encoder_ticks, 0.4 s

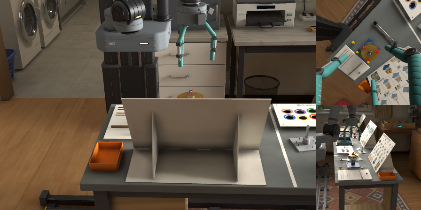R joints -22 -33 11 116 -17 62 38, 377 302 1051, 0 0 -100, 0 100 0, 128. Torso joints 807. Base. Camera 1819 334 1593, -89 -10 -45, -9 100 -4
1800,1671,2179,3366,1858,2751,2484,128,807,0,0,2048

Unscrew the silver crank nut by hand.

1799,1672,2173,3360,1854,2764,2479,128,765,0,0,2048
